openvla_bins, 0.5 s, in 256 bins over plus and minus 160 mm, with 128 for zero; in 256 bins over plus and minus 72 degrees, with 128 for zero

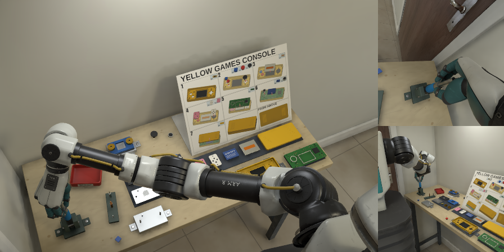R -357 233 1125, -4 60 80, -29 76 -58, 9, tips 15 34 123, 23 59 125, 6 58 125, -10 42 56, -22 42 51. Base. Camera 1993, 4 -59 -80

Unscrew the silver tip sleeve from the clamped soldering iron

128 128 128 127 137 140 36 129 118 131 129 134 129 128 134 130 128 128 128 128 128 128 128 128 128
